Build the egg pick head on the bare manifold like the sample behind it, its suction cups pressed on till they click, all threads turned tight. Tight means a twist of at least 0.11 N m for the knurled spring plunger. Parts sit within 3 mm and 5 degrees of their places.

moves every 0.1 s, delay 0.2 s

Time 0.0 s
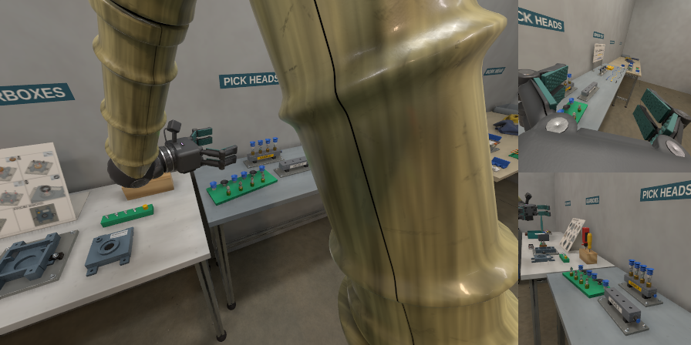C534 R475558377574507567566513426112e498463294

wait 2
R499502500
R497504501498499501500
R495507501497499502500e505501511
R494509501497499503500e507502516
R493512503496499504500e507504518
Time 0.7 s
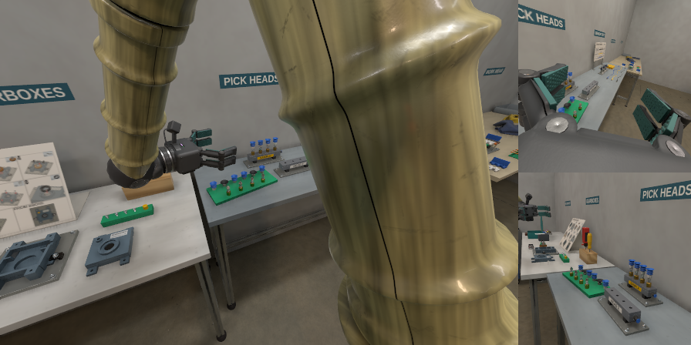C534 R475559377573509568567513426112e499464295

R491515503495498504500e508505520
R489517502494498505500e510506524
R488518502493498506500e512507528
R487520502492498506500e513508531
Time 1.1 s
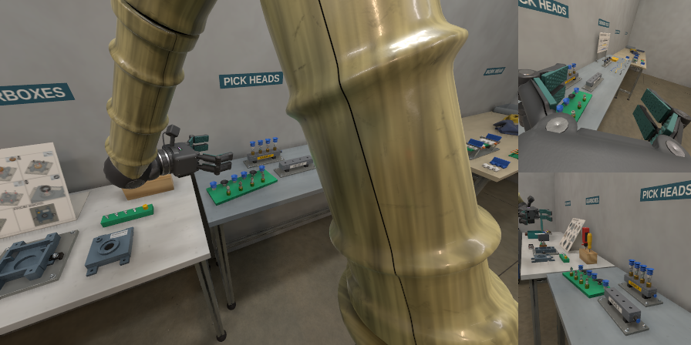C534 R471565378571517568567512427112e502465302

R486522502491498507500e515511533
R485523502490498508500e517513536
R485522502490498509500e519515538
R485521503490499510500e520517539
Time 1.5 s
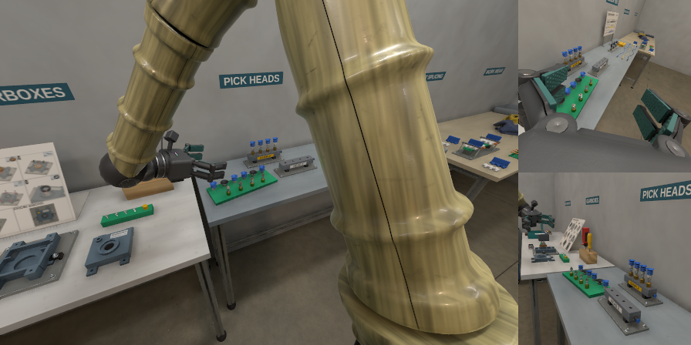C534 R464575379566535567568509428112e509471320

R485522503489499510500e522520540
R485522503489499511500e523522540
R486520503489500512500e525525540
R488518504489501511500e526527540
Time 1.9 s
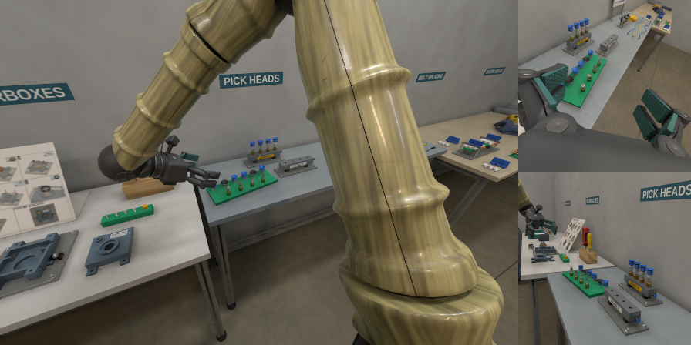C534 R458584380559552561568508427112e515477332

R489517506489502512500e527530539
R490517507489502512500e529532538
R492515508489502512500e530533536
R494513510490503513500e531534533
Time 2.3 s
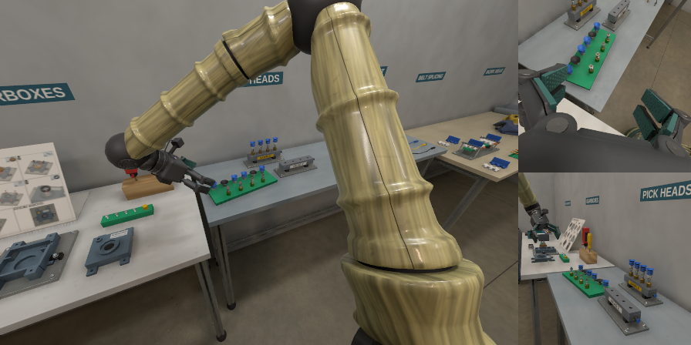C534 R453592383550571550565508425112e526488349

R496512512490505513500e533536531
R499511513490505512500e533537528
R501510515491505511500e533537525
R504509516492506511500e533537522
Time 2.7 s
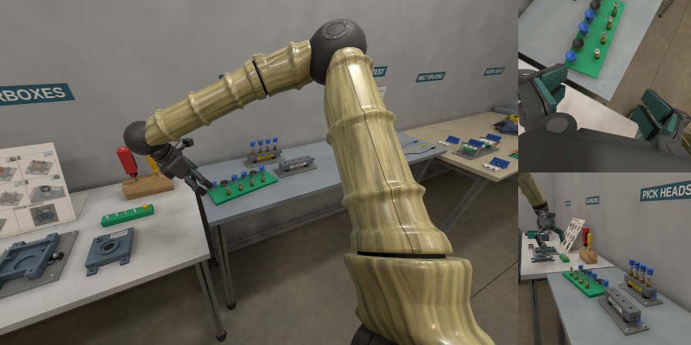C534 R450597387537586535559507420112e539503364

R506508517492506511500e533536519
R508507518492506511500e532534516
R509507519493506510500e531534514
R511507519494507509500e530532511
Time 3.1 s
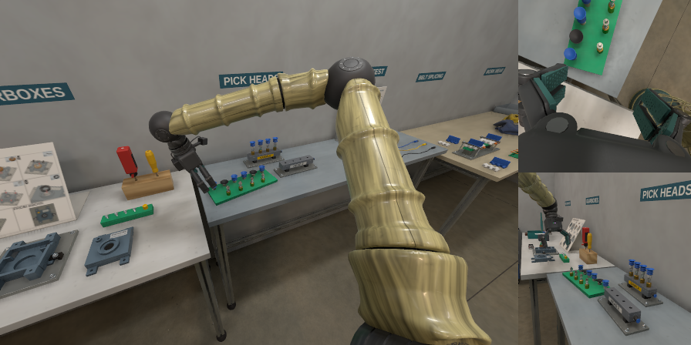C534 R453602396523595519550505414112e557523375

R513506519494507508500e528529508
R514506518495506508500e527527506
R514506517496506507500e525525504
R514505517496506506500e523524503
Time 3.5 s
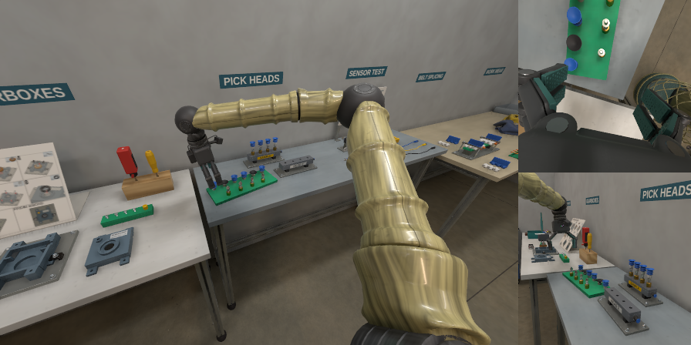C534 R458605404512599509540503409112e569536379

R513504515496505505500e521519501
R513504513497505504500e518515500
R511503511498505504500e516515500
R510503509498504503500e514513500
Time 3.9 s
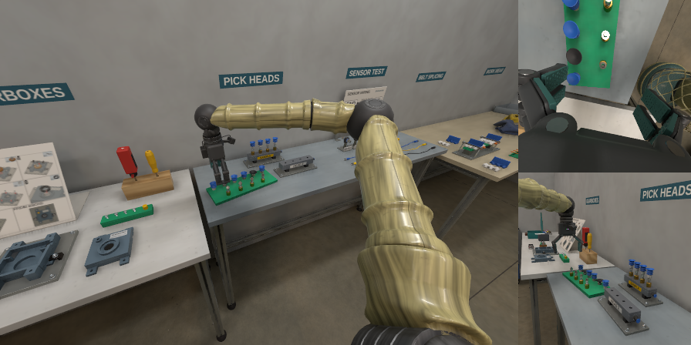C534 R464606410505600503534501406112e576543380

R508502507499502503500e512509499
R506502505499502502500e508506499
R503500503e503504500
hold
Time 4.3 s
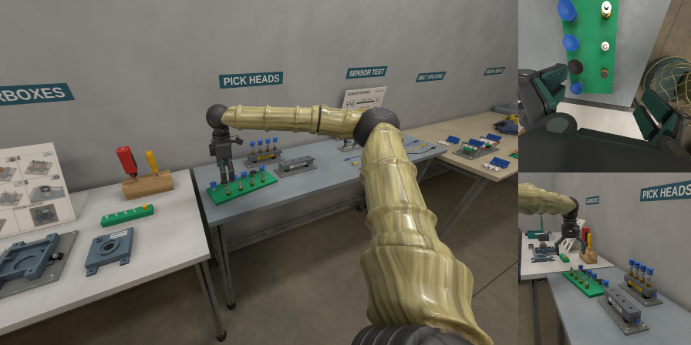C534 R468608414500600500528500404112e583548380

hold
R500500499
hold
R500500500500500500460
R499505499500500500460
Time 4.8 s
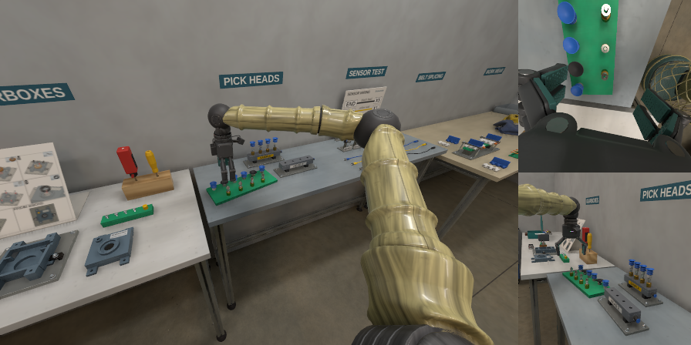C534 R469608415500600500528500404112e584549380

R499512499500500500460
R499521499500500500460
R499528499500500500460e499512503
R499531499501500500474e500514503
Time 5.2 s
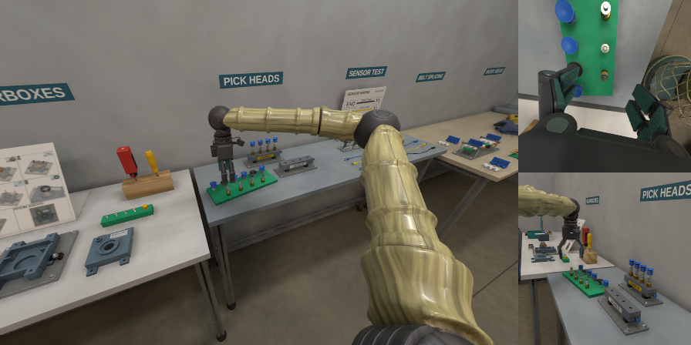C534 R469611415500600500528500404075e583550380

R500531499e499513503
R500527499
R500520500
R499513499
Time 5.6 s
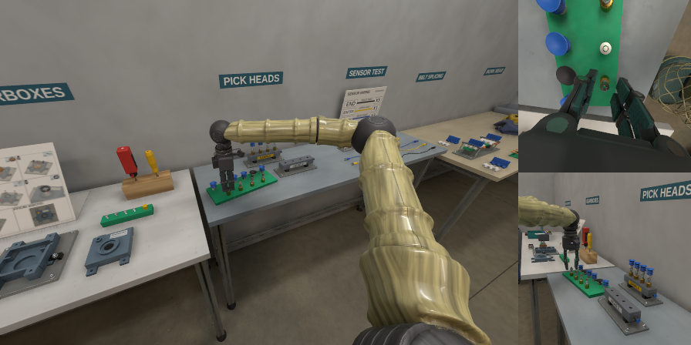C534 R468624414500600500528500404034e583555381

R499507499
R500503499
hold
hold
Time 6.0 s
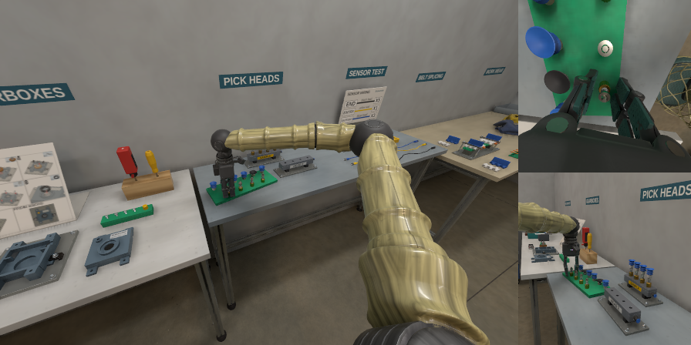C534 R468631414500600501528500404034e583557382

R499499500500500500466
hold
hold
hold
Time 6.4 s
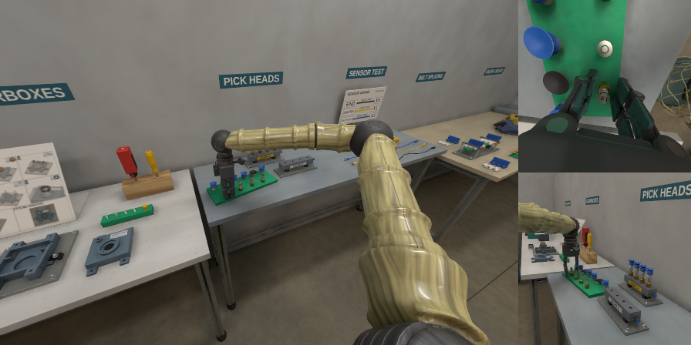C534 R468631414500600501528500404028e583558382

hold
hold
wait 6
R500487500500495500500
R503474502500489500500e506494497
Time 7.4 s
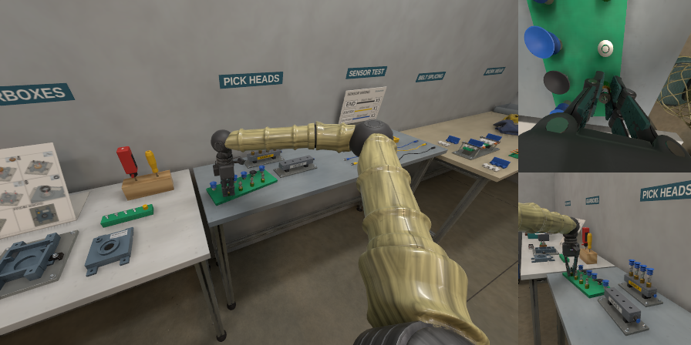C534 R468631414500600501528500404014e583558382

R513465508500483500500e512493495
R523464517500479500500e518494493
R532468525500478500500e521496492
R536476527500478499500e523498491
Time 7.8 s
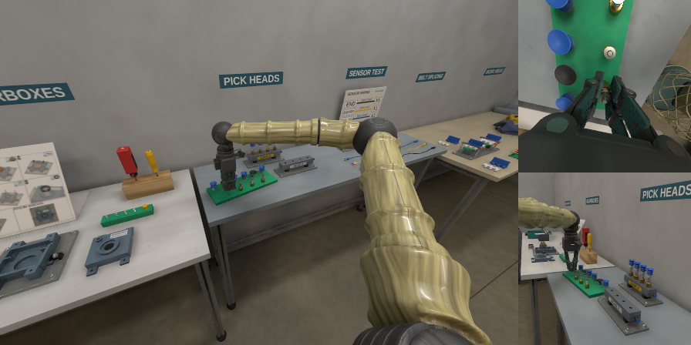C534 R471621416500600501542501409014e586555380

R539481529500477499500e523500491
R540485530501477500500e523503491
R541488531501477500500e520503492
R541490532501477499500e517503493
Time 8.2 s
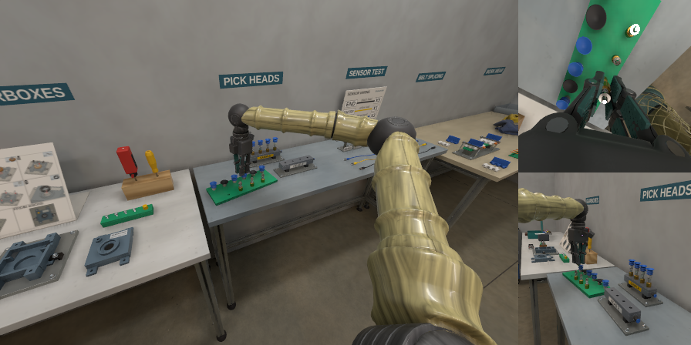C534 R486610427500600500570500429014e595554377

R541492532501477499500e516504493
R541495531501477499500e514505494
R542496531501477499500e513504494
R541497531500477500500e511504495
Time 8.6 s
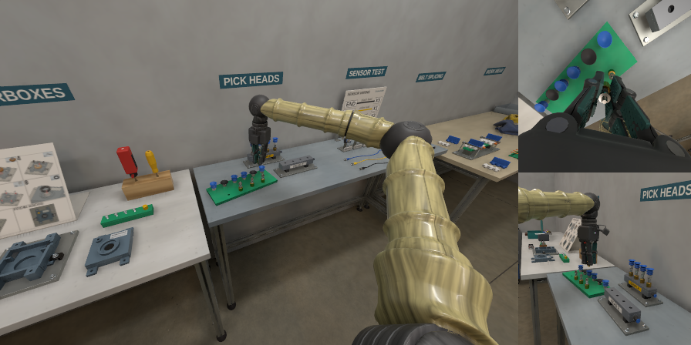C534 R505606441500600500590500457014e603556373

R541499531500477500500e509504496
R540501531501478499500e507505497
R534503526502481499500
R526505520501485499500
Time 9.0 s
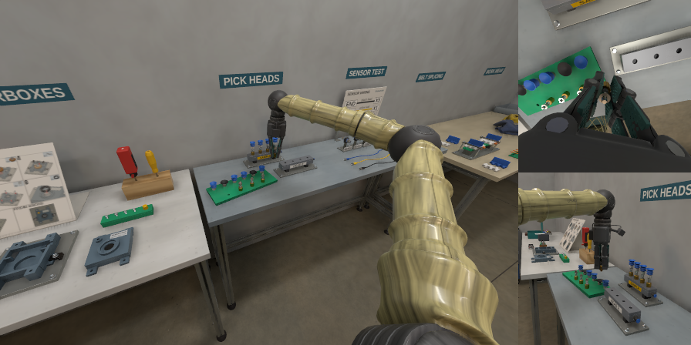C534 R526605457499600499600501495014e609559371

R517506513501489500500
R508505507501493500500
R503503502
R500501500500499499500
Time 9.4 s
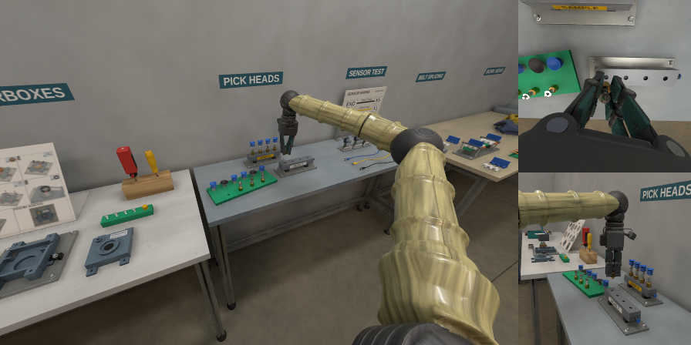C534 R536607464499600500599501514014e610560370

hold
R499500499
hold
hold
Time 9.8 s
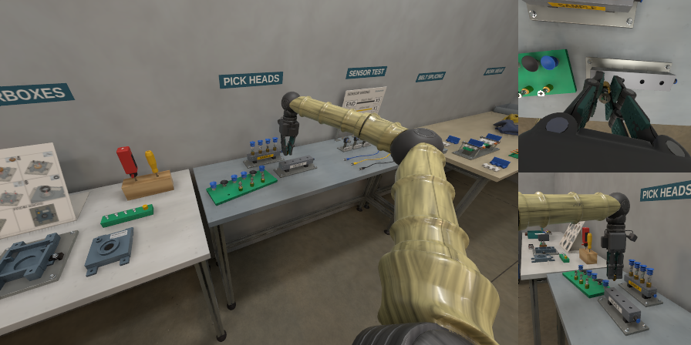C534 R537608465500600500598500517014e610560370

hold
R499502498500499500500
R499506498500498500500
R498510497500498500500
R497512496500497500500
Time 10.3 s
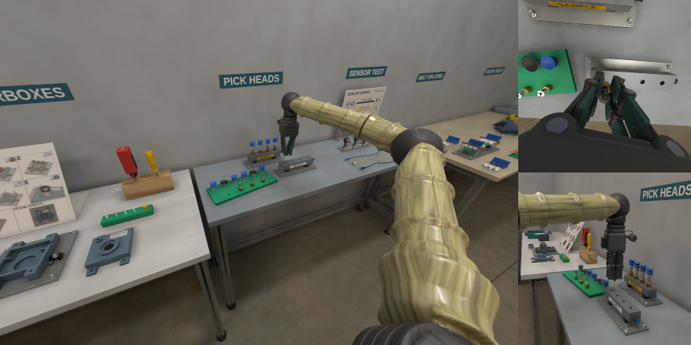C534 R537609465500600500598500518014e610560370

R498514497500497500500
R498513498500498501500
R499511499e502507500
R499508499e501506500
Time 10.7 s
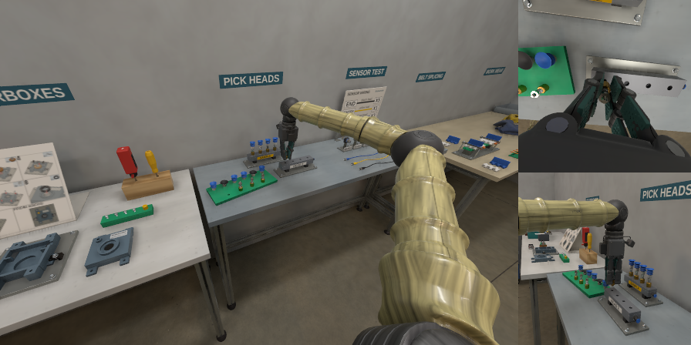C534 R536615464500600500598500522014e611562370

R499506499e500505501
R499503500e500501500
hold
hold
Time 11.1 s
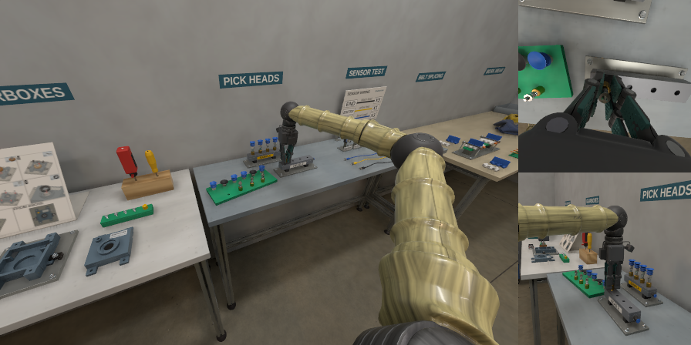C534 R536618464500600500597500523014e611564370

hold
R499503500500521500500
R499503500500542500500e500500500
R499503500500550500500
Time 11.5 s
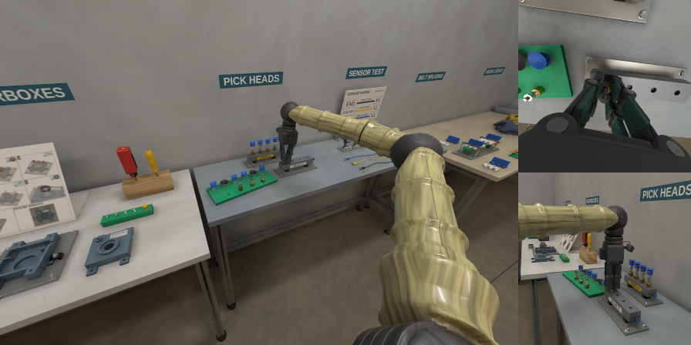C534 R536618464500600500598500519014e611563370

R499503500500550500500e500499500
R499502500500552500500
R499502500499551501500e500500500
R499502500499551501500
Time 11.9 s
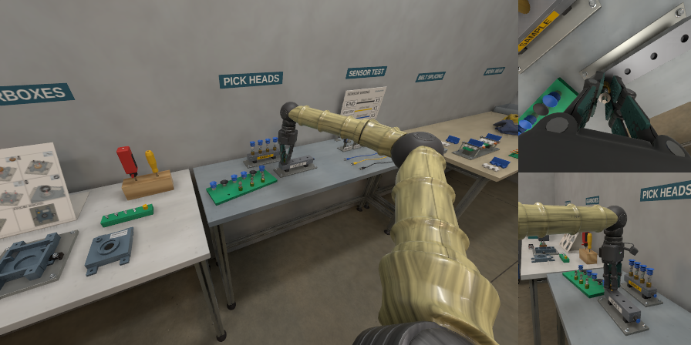C534 R536618464500600501585500447014e611563370

R499502500499552501500e500500500
R499502500500552500500
R499502500500551500500e500500500
R499502500499551501500
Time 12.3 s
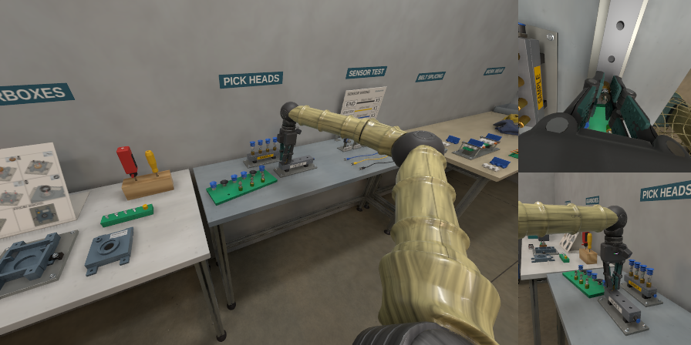C534 R536618464500600501515500401014e611561370

R499502500499551501500e500500500
R499501500500551501500
R499501500500552501500e500499500
R499501500499552501500
